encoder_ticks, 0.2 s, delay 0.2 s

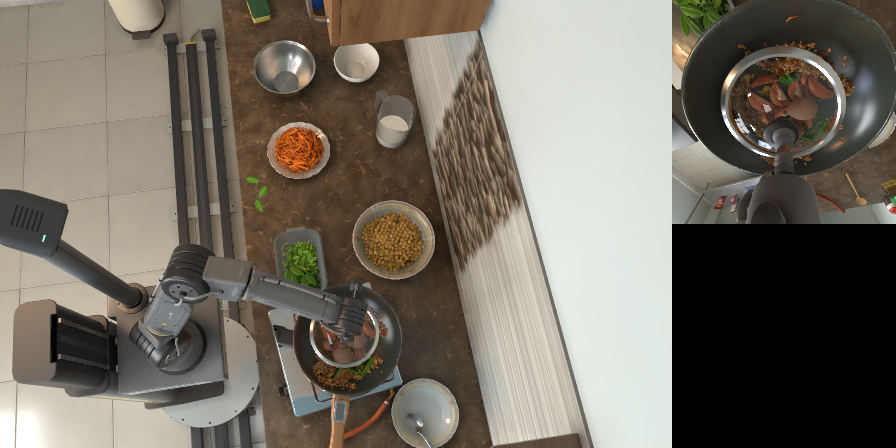R joints -37 25 -57 95 22 73 76, 521 -51 230, -1 1 -100, 99 -16 -1, 0. Torso joints 521. Base. Camera 443 -253 1662, 6 32 -95, 99 -15 2
1623,2330,1404,3126,2295,2876,2907,0,521,0,0,2048

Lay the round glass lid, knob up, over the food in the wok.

1628,2338,1412,3144,2303,2851,2900,0,522,0,0,2048
